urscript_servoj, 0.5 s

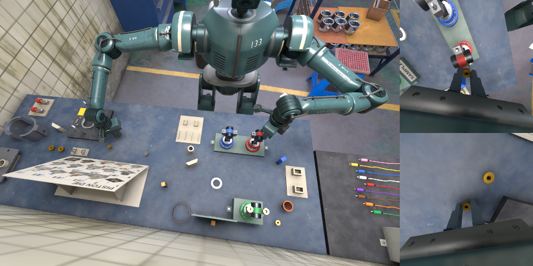R joints 60 84 -84 82 90 -67 -30, 366 -570 842, -1 -1 -100, 46 -89 0, 20. L joints 80 49 -77 126 89 -98 -52, 354 165 998, -1 -1 -100, -78 62 0, 19. Torso joints 419. Base. Camera 692 -55 1697, -41 -8 -91, -12 99 -4
servoj([1.0449, 1.4698, -1.4577, 1.4263, 1.5698, -1.1707, -0.5232]) # right
rq_move(209) # right
servoj([1.3988, 0.8548, -1.3375, 2.2004, 1.5516, -1.7160, -0.9079]) # left
rq_move(212) # left
set_torso([0.419])
set_base([0.000, 0.000, 0.0000])

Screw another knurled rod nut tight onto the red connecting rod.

servoj([1.1565, 1.5104, -1.3321, 1.6266, 1.5276, -1.4078, -0.5957]) # right
rq_move(222) # right
servoj([1.4173, 0.8510, -1.3176, 2.2011, 1.5811, -1.7370, -0.8214]) # left
rq_move(182) # left
set_base([0.000, 0.000, -0.0001])
